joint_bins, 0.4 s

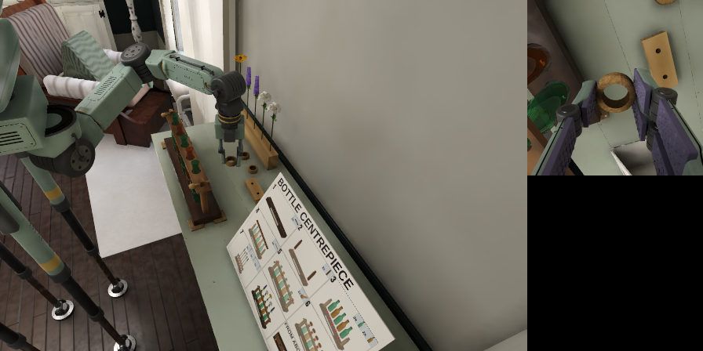R joints -48 107 77 110 -110 -95 47, 663 -77 155, 1 0 -100, 93 -37 1, 35. Torso joints 604. Base. Camera 427 -748 781, 34 63 -70, 91 -41 6

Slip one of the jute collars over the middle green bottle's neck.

78 136 98 143 104 113 108 54 129 128 128 128
